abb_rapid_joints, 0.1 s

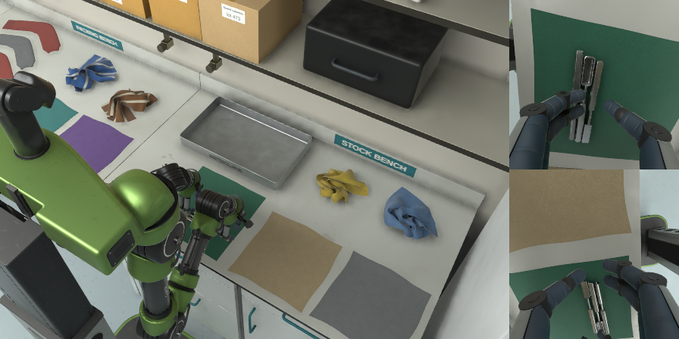R joints -7 -16 139 -8 -83 -170, 393 -198 98, 1 0 -100, -100 8 -1, 21, tips 0 -20 146, 12 19 147, -12 19 146. L joints -41 0 117 -29 -86 -141, 428 -8 64, 3 1 -100, 100 7 3, 24, tips 0 21 145, 12 -19 146, -12 -20 147. Torso joints 696. Base. Camera -282 -729 1437, 53 35 -77, 54 -84 -1
T_ROB_R: MoveAbsJ [-7.0,-16.0,138.9,-7.6,-83.2,-170.0], vmax, fine, tool0;
T_ROB_R: g_MoveTo 21.5;
T_ROB_R: Set_thumb [0.0,-19.9,145.7];
T_ROB_R: Set_index [11.5,18.6,146.7];
T_ROB_R: Set_middle [-11.5,18.7,146.3];
T_ROB_L: MoveAbsJ [-41.2,0.0,117.2,-28.7,-86.1,-141.0], vmax, fine, tool0;
T_ROB_L: g_MoveTo 23.8;
T_ROB_L: Set_thumb [0.0,21.1,145.2];
T_ROB_L: Set_index [11.5,-19.5,146.3];
T_ROB_L: Set_middle [-11.5,-20.0,146.6];
Set_torso [695.6];
Set_base [0.0,0.0,0.0];

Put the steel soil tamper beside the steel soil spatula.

T_ROB_R: Set_thumb [0.0,-19.8,145.8];
T_ROB_R: Set_index [11.5,18.8,146.6];
T_ROB_R: Set_middle [-11.5,18.8,146.2];
T_ROB_L: MoveAbsJ [-35.4,-3.9,123.0,-26.8,-87.0,-144.0], vmax, fine, tool0;
T_ROB_L: g_MoveTo 23.4;
T_ROB_L: Set_thumb [0.0,20.5,145.5];
T_ROB_L: Set_index [11.5,-19.6,146.3];
T_ROB_L: Set_middle [-11.5,-19.4,146.5];
Set_base [0.2,0.1,0.0];
